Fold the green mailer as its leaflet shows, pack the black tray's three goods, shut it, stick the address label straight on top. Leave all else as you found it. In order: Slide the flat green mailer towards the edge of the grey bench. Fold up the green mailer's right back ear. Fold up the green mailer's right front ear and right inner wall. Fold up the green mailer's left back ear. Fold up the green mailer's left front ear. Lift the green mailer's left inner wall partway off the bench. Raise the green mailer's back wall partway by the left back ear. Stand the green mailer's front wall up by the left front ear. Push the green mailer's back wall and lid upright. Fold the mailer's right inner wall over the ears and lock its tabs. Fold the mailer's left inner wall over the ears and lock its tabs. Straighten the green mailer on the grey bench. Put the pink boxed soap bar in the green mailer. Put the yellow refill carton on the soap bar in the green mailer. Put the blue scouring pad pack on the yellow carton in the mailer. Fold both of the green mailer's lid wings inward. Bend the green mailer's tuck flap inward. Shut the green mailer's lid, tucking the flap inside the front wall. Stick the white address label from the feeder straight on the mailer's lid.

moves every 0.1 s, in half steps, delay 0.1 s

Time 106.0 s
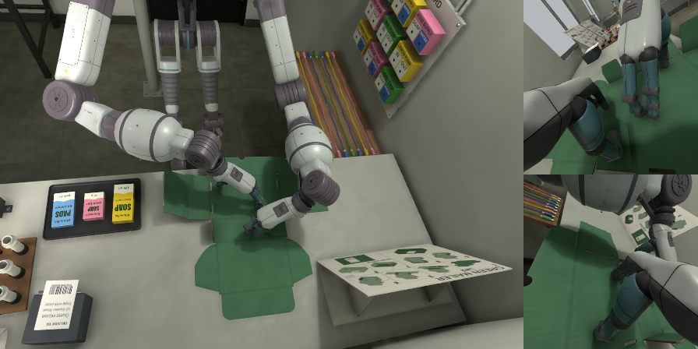C559 R520745373502600498594497465119t523488651i530629654m506631655e389706422 L540747346492600495588510546033t524479636i524406637m508446593e564719464

L511494498t499499499
L530462502t499499499
Rm500504500 L553442502t500499500
L566448504t500499500
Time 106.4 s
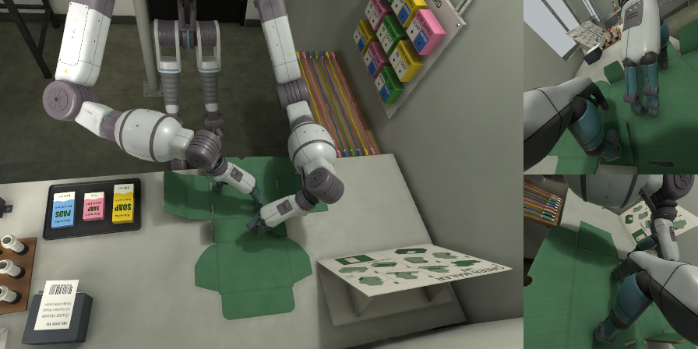C559 R520745373502600498594497465119t523488651i530629654m506631654e389706422 L544742347492600495588510546032t523478635i524406637m508446593e565718465

L564452506
Rm499504500 L554442504
L545448523
L541476561e528516546
